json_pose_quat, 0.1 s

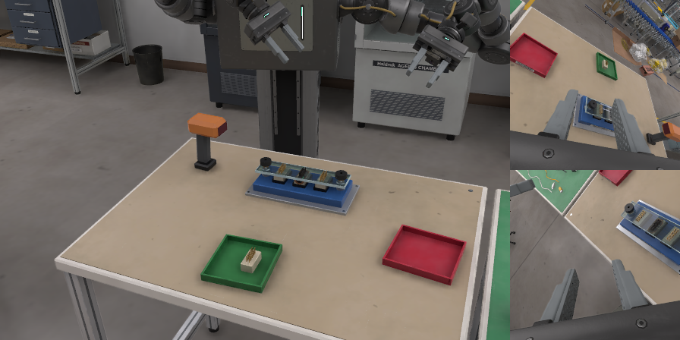R 379 77 299, 30 67 -68, 66 -66 -36, 41. L 467 383 278, 77 -47 -43, -29 -86 42, 42. Camera 1684 246 744, -84 -18 -51, -18 98 -5
{"right": {"position": [0.379, 0.077, 0.299], "rotation": [0.293, -0.871, -0.287, -0.269], "gripper": 0.041}, "left": {"position": [0.467, 0.383, 0.278], "rotation": [0.262, 0.844, -0.028, 0.467], "gripper": 0.042}}

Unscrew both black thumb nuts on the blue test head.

{"right": {"position": [0.388, 0.074, 0.289], "rotation": [0.275, -0.887, -0.269, -0.255]}, "left": {"position": [0.474, 0.373, 0.270], "rotation": [0.249, 0.861, -0.023, 0.442]}}
